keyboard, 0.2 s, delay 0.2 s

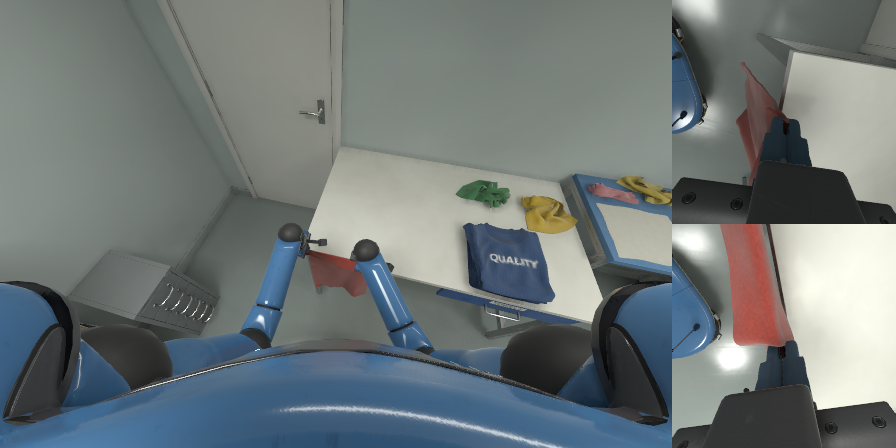R 103 814 347, 6 96 26, 24 -27 93, 5. L -122 814 406, 7 96 26, 24 -27 93, 4. Base. Head 0 57. Camera 1757, 0 84 54, 100 0 0

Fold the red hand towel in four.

R> x2 L> x2 B 27 -8 0.0
